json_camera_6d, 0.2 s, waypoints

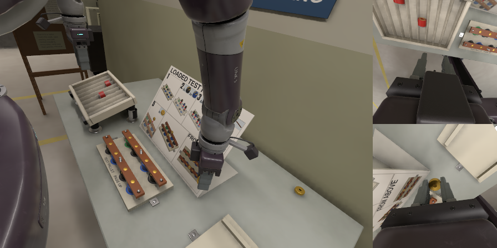R 46 148 498, -11 82 57, -7 56 -82, 29. L -370 -216 669, -11 81 58, 60 52 -61, 40. Base. Camera 514, 11 -81 -57
{"right": {"position": [0.046, 0.148, 0.498], "rotation": [0.991, 0.131, 0.006, -0.070, 0.564, -0.823], "gripper": 0.029}, "left": {"position": [-0.370, -0.216, 0.669], "rotation": [0.792, -0.278, 0.543, 0.600, 0.515, -0.612], "gripper": 0.040}, "base": [0.000, 0.000, 0.000]}

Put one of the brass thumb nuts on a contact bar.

{"right": {"position": [-0.005, 0.124, 0.526], "rotation": [0.963, -0.044, 0.264, 0.240, 0.578, -0.780], "gripper": 0.000}, "left": {"position": [-0.370, -0.216, 0.669], "rotation": [0.792, -0.278, 0.543, 0.600, 0.515, -0.612], "gripper": 0.040}, "base": [0.000, 0.000, 0.000]}
